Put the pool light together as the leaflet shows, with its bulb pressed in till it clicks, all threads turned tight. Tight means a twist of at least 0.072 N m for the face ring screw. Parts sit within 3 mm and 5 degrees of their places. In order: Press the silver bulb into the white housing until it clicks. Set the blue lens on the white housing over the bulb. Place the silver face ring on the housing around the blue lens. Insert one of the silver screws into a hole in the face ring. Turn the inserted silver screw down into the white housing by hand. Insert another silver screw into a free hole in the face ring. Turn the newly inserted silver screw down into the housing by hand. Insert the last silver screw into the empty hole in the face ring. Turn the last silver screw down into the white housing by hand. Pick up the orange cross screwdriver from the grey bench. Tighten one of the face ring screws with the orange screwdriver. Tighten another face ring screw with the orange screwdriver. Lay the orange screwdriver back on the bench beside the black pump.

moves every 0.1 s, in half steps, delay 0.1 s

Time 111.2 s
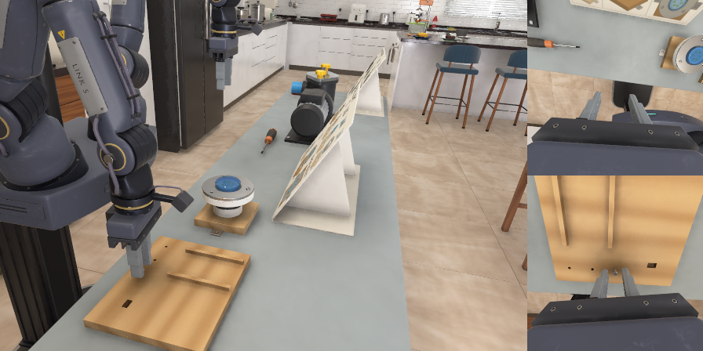C526 R453615389500600500487500401024e429481396 L479558515500600500479500402050e415471550

hold
hold
R498498500500500500476
hold
R498500500
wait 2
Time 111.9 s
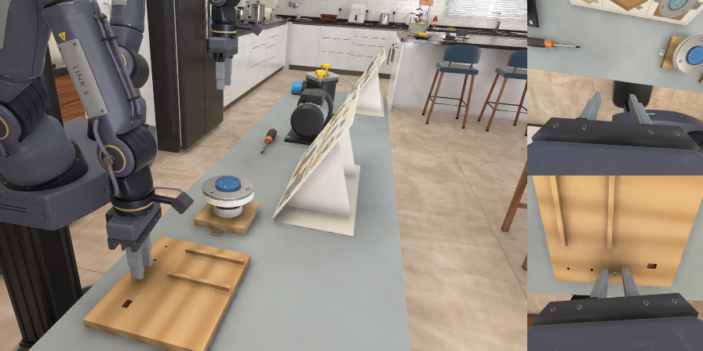C526 R453615389500600500487500401023e429482396 L479558515500600500479500402050e415471550

hold
hold
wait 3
R498482502500498500500
R500464504500490500500
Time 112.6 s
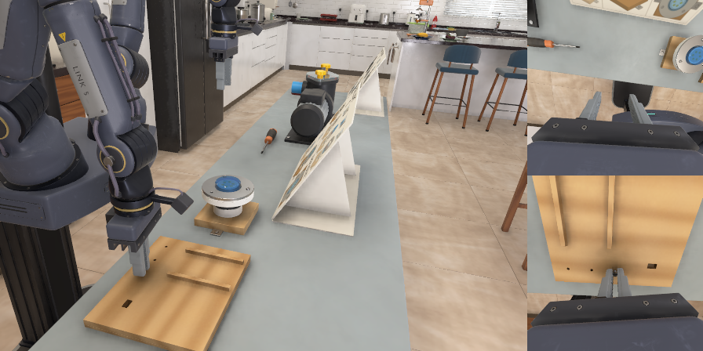C526 R453615389500600500487500401008e429482396 L479558515500600500479500402050e415471550

R504456514500462500500
R510456522500434500500
R514456528500414500500e462480502
R516452530500404500500
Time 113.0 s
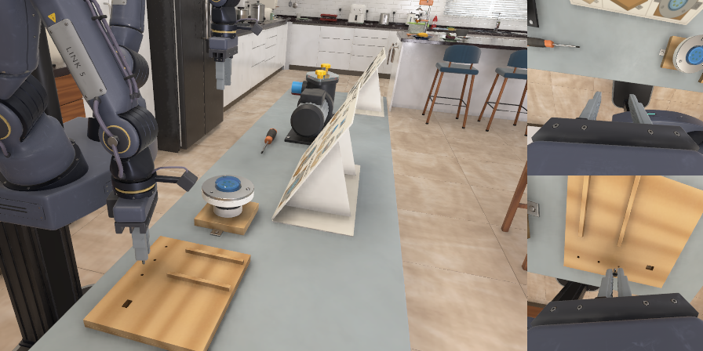C526 R454606391500600500514500401008e421477396 L479558515500600500479500402050e415471550

R514452532500404500500
R516454534500402500500
R518458536500402500500
R520462538500400500500
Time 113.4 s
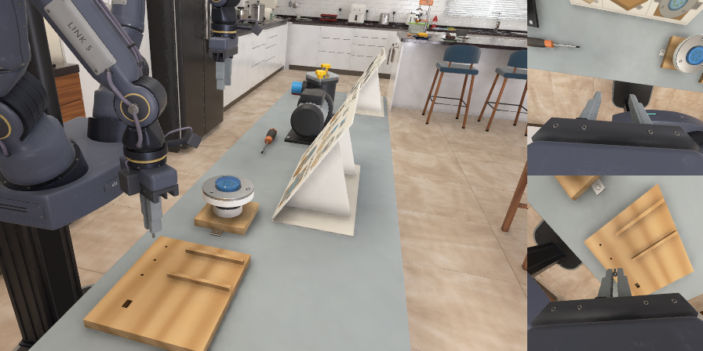C526 R458596398500600500576500435008e413474396 L479558515500600500479500402050e415470550

R518470540500404500500
R520474542500402500500
R522480546500402500500
R522486548502400500500
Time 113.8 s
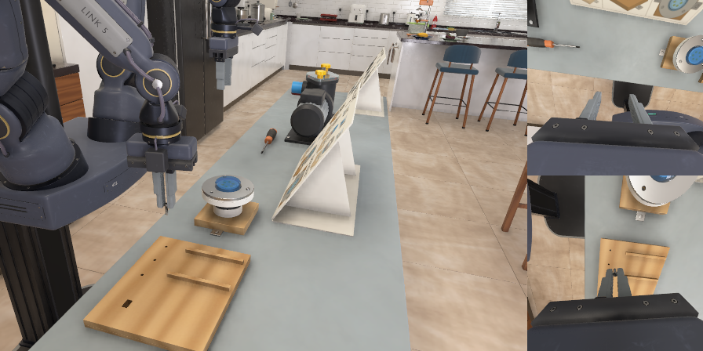C526 R463589407500600500600500503008e411474394 L479558515500600500479500402050e415470550

R524492550502402500500
R524496552500402498500
R526498554500402498500
R526498556502400500500
